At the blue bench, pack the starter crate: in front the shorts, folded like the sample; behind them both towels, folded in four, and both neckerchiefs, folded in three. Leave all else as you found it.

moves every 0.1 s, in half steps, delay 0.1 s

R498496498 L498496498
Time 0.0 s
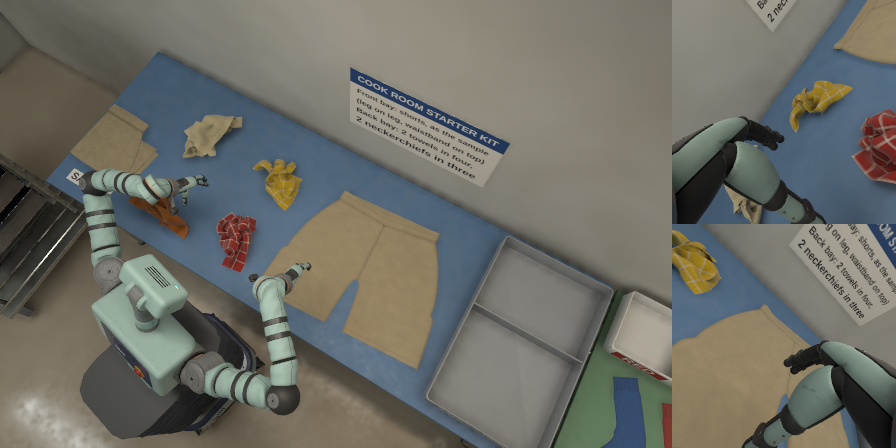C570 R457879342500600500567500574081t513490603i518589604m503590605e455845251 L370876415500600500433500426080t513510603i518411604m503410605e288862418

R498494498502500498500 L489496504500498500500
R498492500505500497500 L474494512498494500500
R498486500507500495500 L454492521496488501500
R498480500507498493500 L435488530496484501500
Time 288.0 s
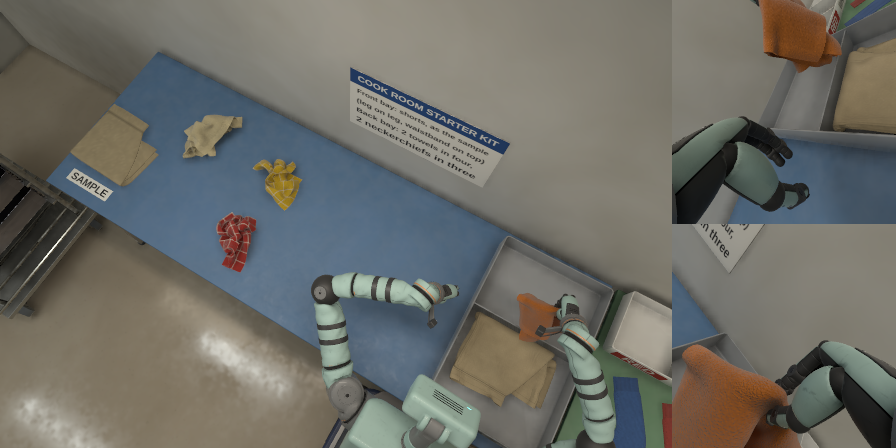C570 R644847316507599512535486592005t506520604i518536603m507541607e648840226 L569873327500600500408500460031t513483604i517439605m503439605e476854330

B500552500
B500557500
B500561500
B500564500
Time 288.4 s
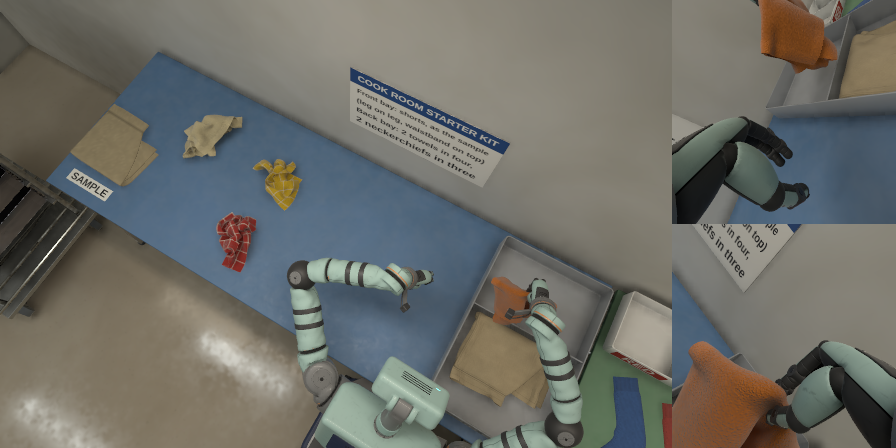C570 R627847326507599512536486592005t506520604i518536603m507541607e633840235 L552873337500600500408500460031t513483604i517439605m503439605e461854339

B500567500
B500569500
B500570500
B500570500
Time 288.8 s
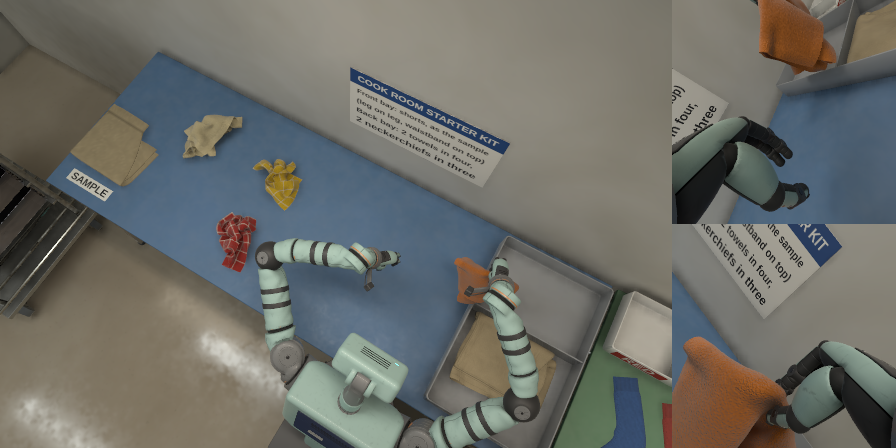C570 R602847341507599512536486592005t506520604i518536603m507541607e608840250 L527873353500600500408500460031t513483604i517439605m503439605e436854354

B500568500
B500565500
B500562500
B500558500
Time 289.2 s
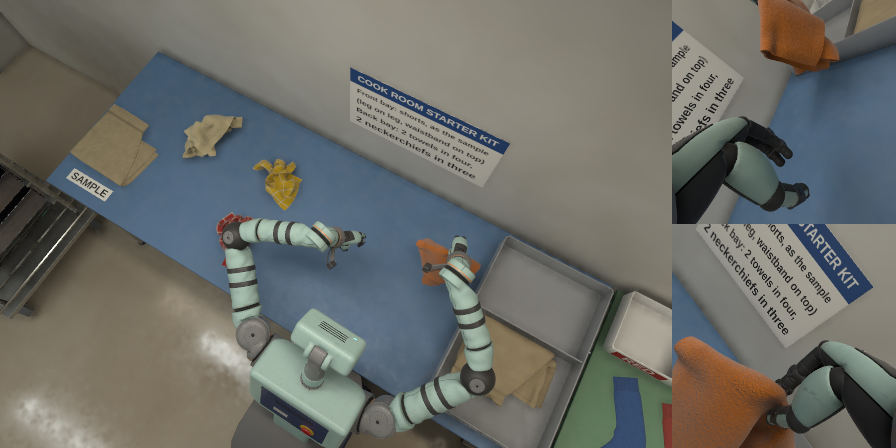C570 R575847357507599512536486592005t506520604i518536603m507541607e582840265 L500873369500600500408500460031t513483604i517439605m503439605e410854370

B500554500
B500548500
B500541500
B500534500
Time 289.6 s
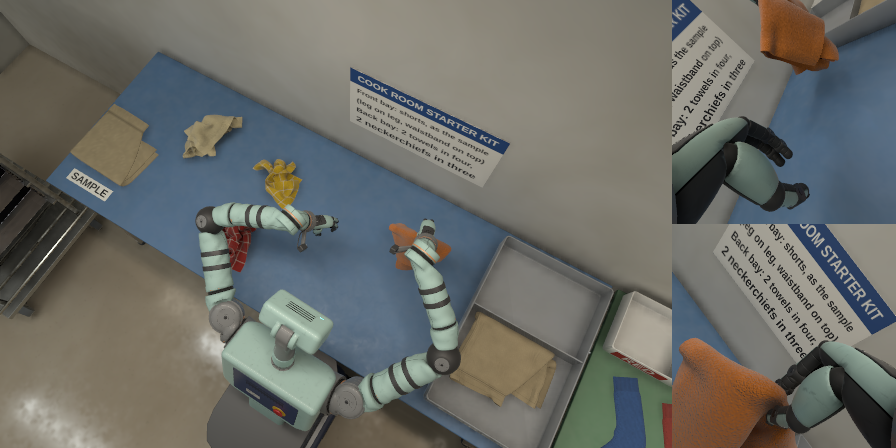C570 R552847371507599512536486592005t506520604i518536603m507541607e558840280 L477873382500600499408500460031t513483604i517439605m503439605e386854385

B500527500
B500519500
B500511500
hold
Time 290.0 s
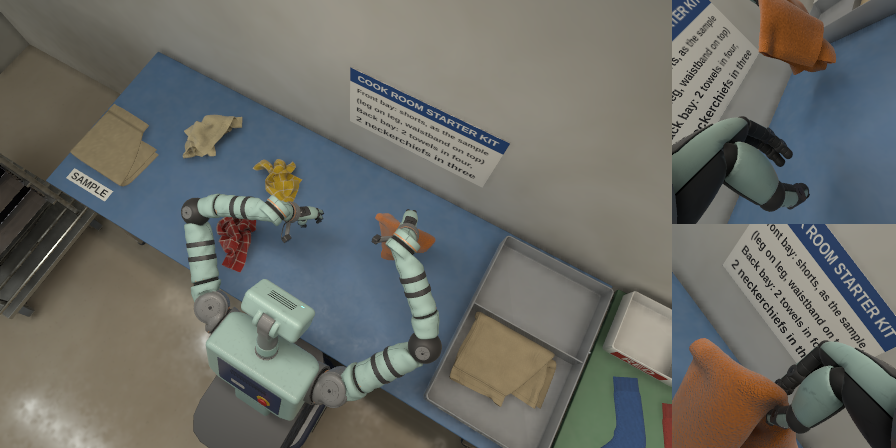C570 R543847376507599512536486592005t506520604i518536603m507541607e550840285 L468873388500600499408500460031t513483604i517439605m503439605e378853389

hold
B500500500
hold
hold
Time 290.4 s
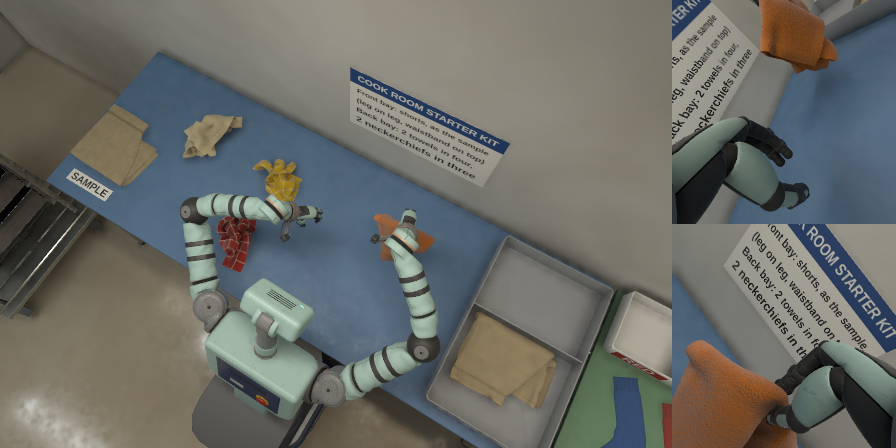C570 R544847376507599512536486592005t506520604i518536603m507541607e550840285 L469873388500600500408500460031t513483604i517439605m503439605e378854389

hold
hold
hold
hold
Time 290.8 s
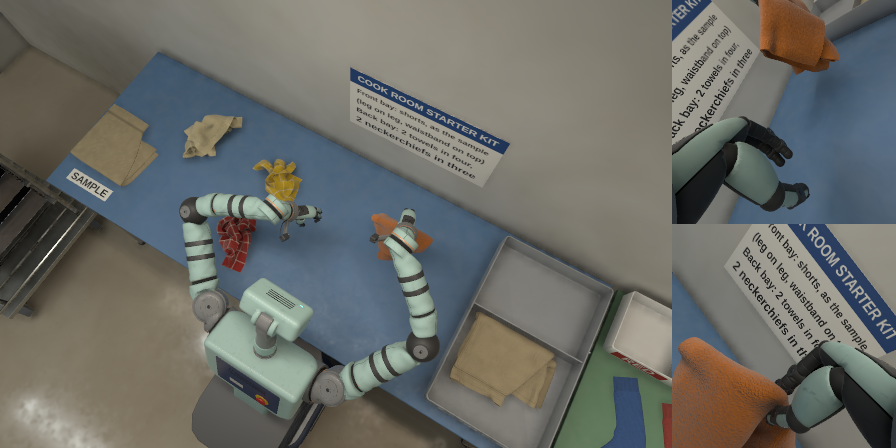C570 R543847376507599512536486592005t506520604i518536603m507541607e550840285 L468873388500600500408500460031t513483604i517439605m503439605e377854389

hold
hold
hold
hold
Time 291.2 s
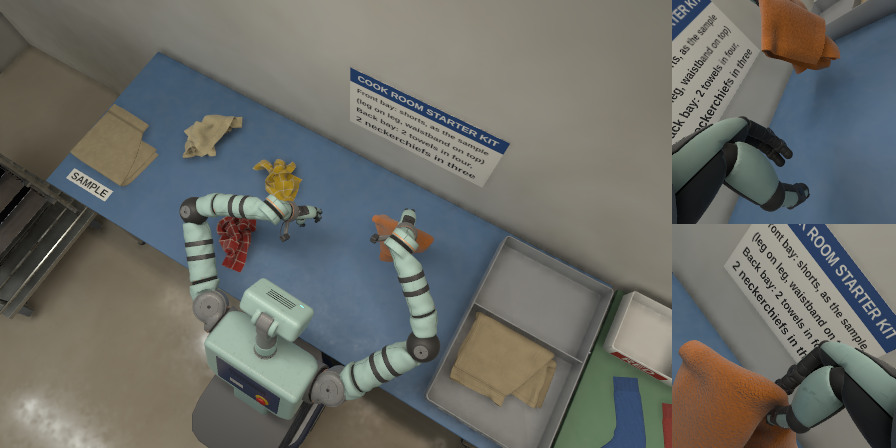C570 R543847376507599512536486592005t506520604i518536603m507541607e550840285 L468873388500600500408500460031t513483604i517439605m503439605e378854389

hold
R488502500 L489496504
R475506502498500502500 L478496513
R461512506495502503500 L467496519
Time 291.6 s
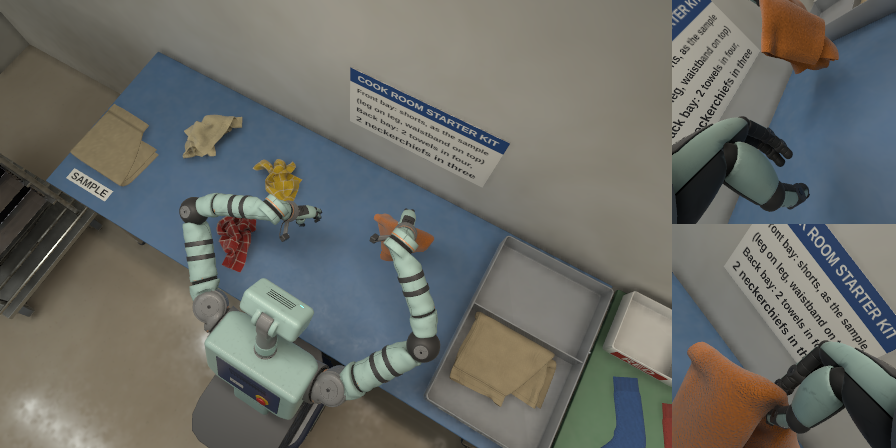C570 R542848377507599512536486592005t506520604i518536603m507541607e549840286 L467873389500600500408500460031t513483604i517439605m503439605e375854389

R450516508495502503500 L459496526
R448518508495502503500 L455496527
R448520508493502503500 L455496527
R448520508493502503500 L457496528
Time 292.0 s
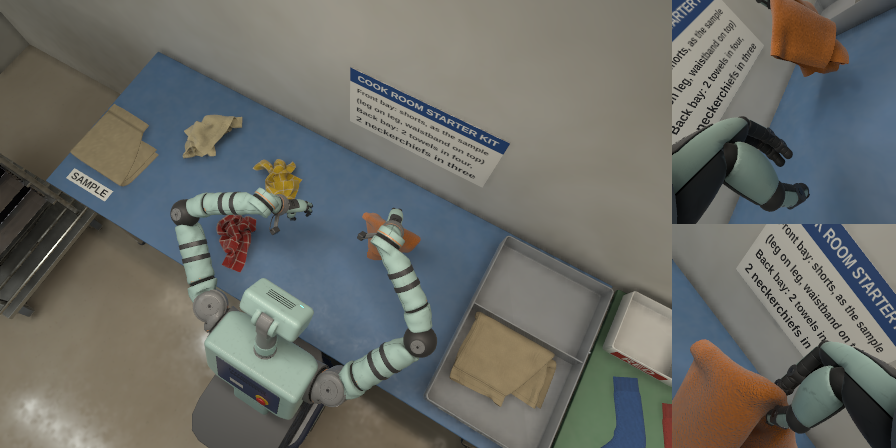C570 R533852378505599509537490592005t505520604i518536603m507541607e547839288 L459872394500600500408500460031t513483604i517439605m503439605e369855388

R450518508495500503500 L457496528
R450518508495500505500 L457496528
R448518508495502505500 L457496528
R448518508495502503500 L457496528
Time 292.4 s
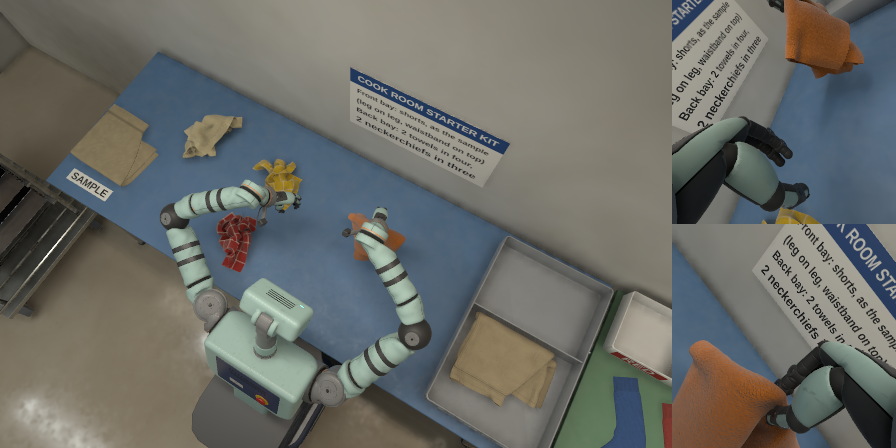C570 R522857381502600504538495592005t505520604i518535603m507541607e544838293 L450872401500600500408500460031t513483604i517439605m503439605e360857385

R450518508495502503500 L459494526502500500500
R461514506495502503500 L466496521
R473508502 L475496514
R486504498 L489496506
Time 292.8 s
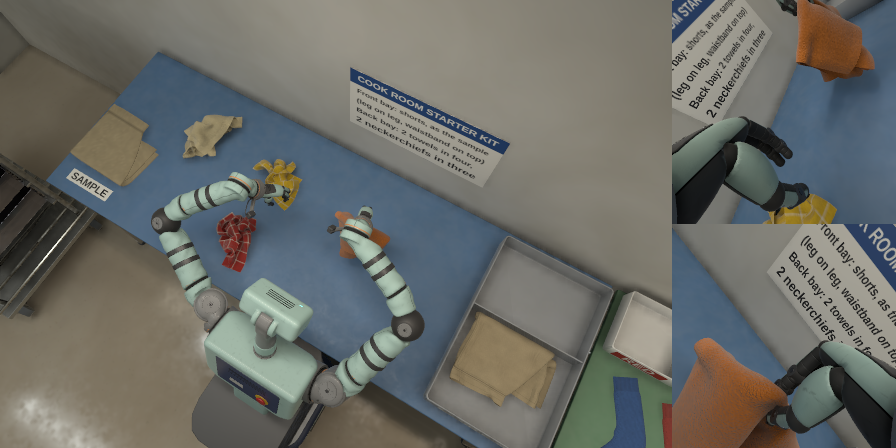C570 R511861383500600501540499592005t505520604i518535603m507541607e539837299 L441872407500600500408500460031t513483604i517439605m503439605e354858382

hold
R503496496
L501496496
hold
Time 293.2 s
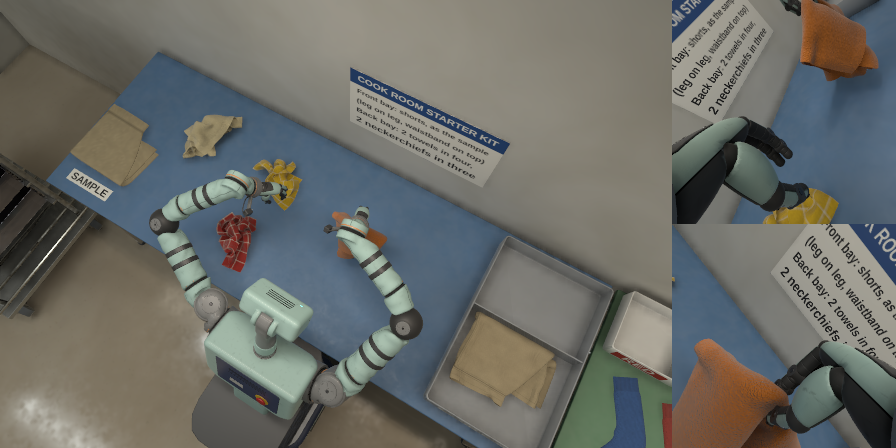C570 R509862383500600501540500592005t505520604i518535603m507541607e539837299 L439872408500600500408500460031t513483604i517439605m503439605e353858382

hold
L501496496
L503496494
hold
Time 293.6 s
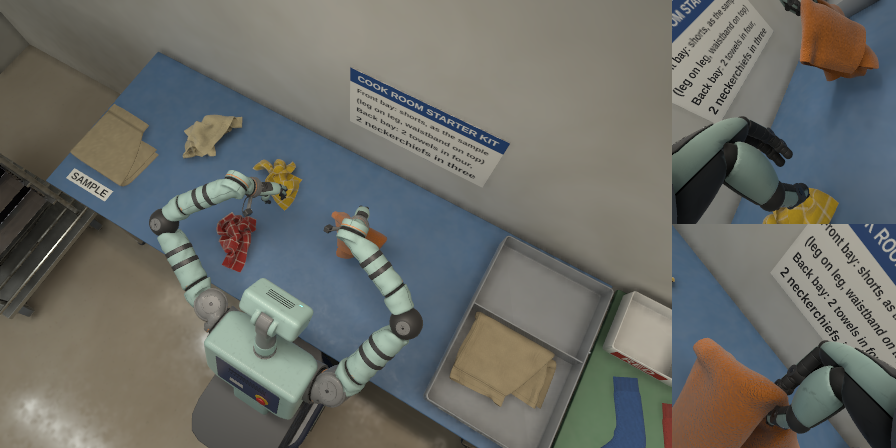C570 R509862383500600501540500592005t505520604i518535603m507541607e539837299 L439872408500600500408500460031t513483604i517439605m503439605e353858382

hold
hold
hold
hold
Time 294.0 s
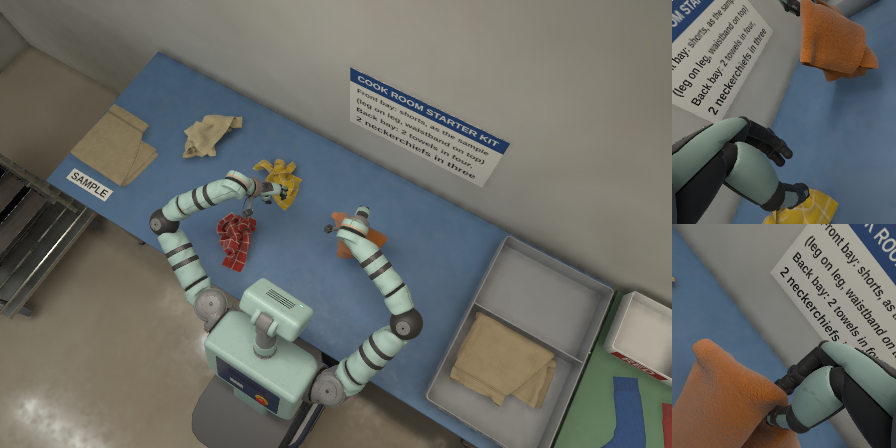C570 R509862383500600501540500592005t505520604i518535603m507541607e539837299 L440872408500600500408500460031t513483604i517439605m503439605e353858382

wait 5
R511496518
R524498540502502498500
R533500560505504497500
R540502569507506497500
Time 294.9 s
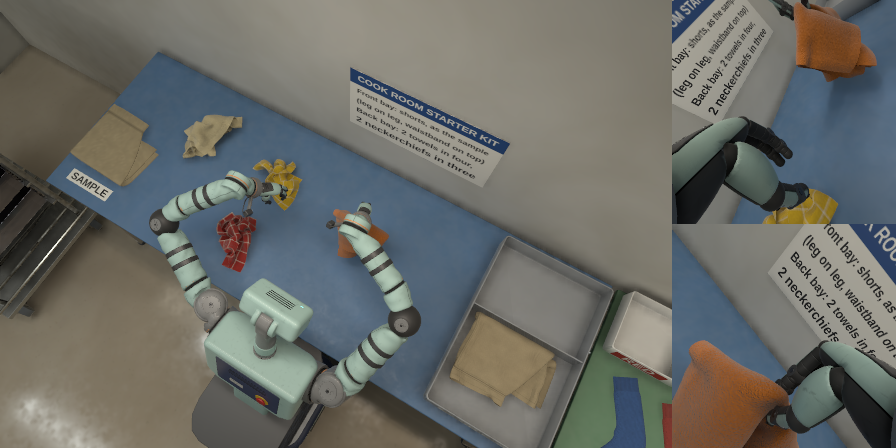C570 R512862388500600501540499592005t505520604i518535603m507541607e537838302 L439872408500600500408500460031t513483604i517439605m503439605e353858382

R535502560509506495500
R527504545509504495500
R518504527509504495500
R510508514509506495500
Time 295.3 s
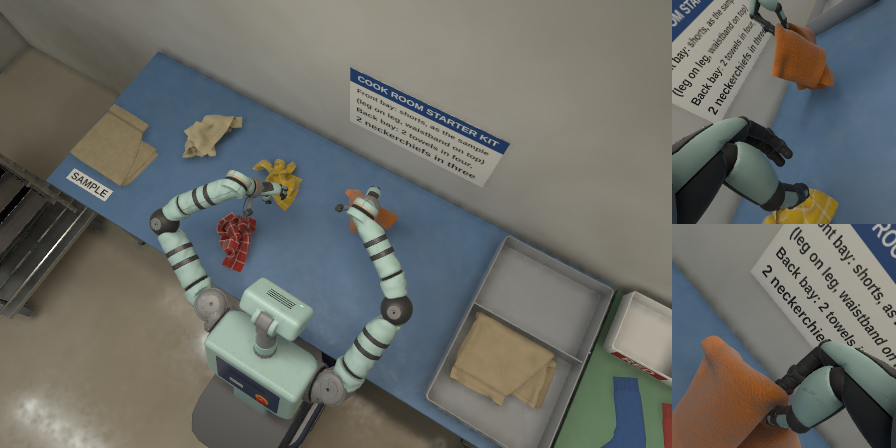C570 R519863402503600505543494590005t505520604i518535603m507541607e533842310 L440872408500600500408500460031t513483604i517439605m503439605e353858382

R499520496507506497500
R489532480505504497500
R483544467504504499500
R478552460504504499500e525506480
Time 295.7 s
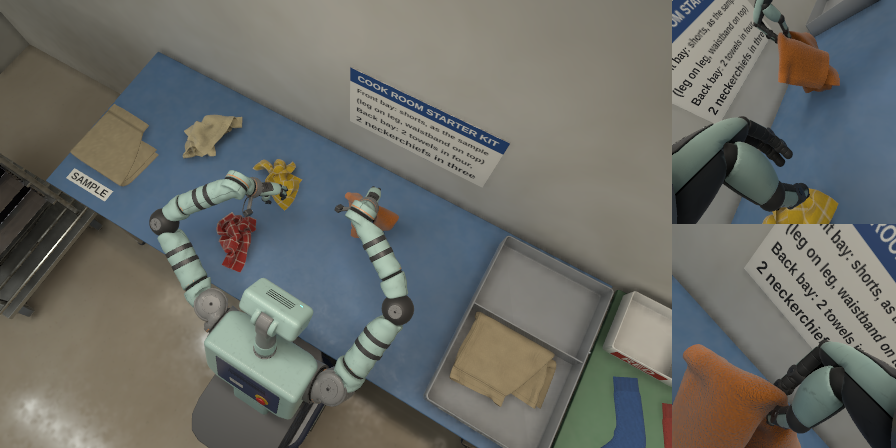C570 R519868402506599510547488588005t505521604i518535603m507541607e535844310 L439872408500600500408500460031t513483604i517439605m503439605e353858382

R478554458e523506479
R480550460502502500500
R480548462502502500500
R479548464
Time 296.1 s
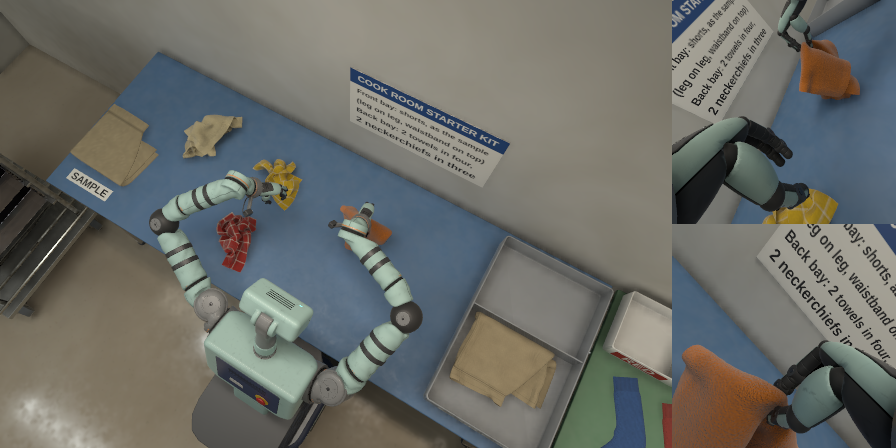C570 R515881394507599513548485586005t505521604i518535603m507541607e540845304 L439872408500600500408500460031t513483604i517439605m503439605e353858382

R481548467500500498500
R481546467
R479546464502500500500
R480546462502500500500
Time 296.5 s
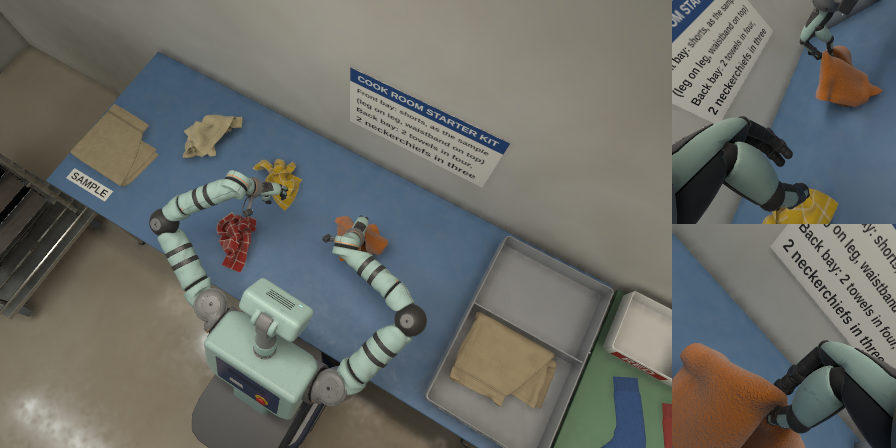C570 R510892387509599514548484586005t505521604i518535603m507541607e543847303 L440872408500600500408500460031t513483604i517439605m503439605e353858382

R480544462502500498500
R478544462
R478542460
R478542460502500498500
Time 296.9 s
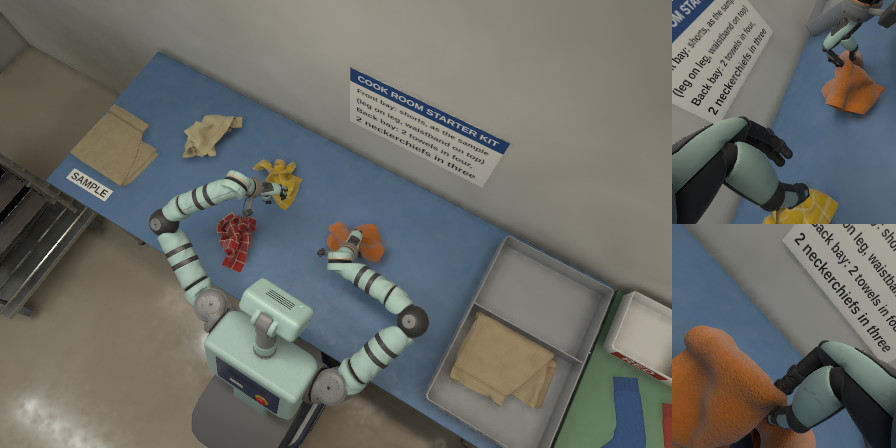C570 R505903379509598516548481586005t505521604i518535603m507541607e545850302 L440872408500600500408500460031t513483604i517439605m503439605e353858382

R476542460
R476540460
R481530467502500500500
R486520475
